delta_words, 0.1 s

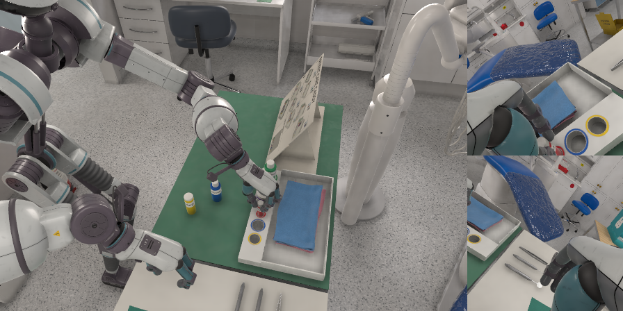R -185 785 367, -1 100 0, 96 1 -26, 45, tips 21 25 153, 30 91 154, 6 91 155. L 45 909 644, 2 100 0, -94 1 34, 10, tips 22 -40 153, 30 -69 155, 6 -72 154. Base. Camera 999, -3 73 69, 100 4 0

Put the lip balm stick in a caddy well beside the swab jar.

R right 0 open 1t500500500i500500501 L left 1 down 13 away 1 close 10t501490497i499507498m500503498 B500500500
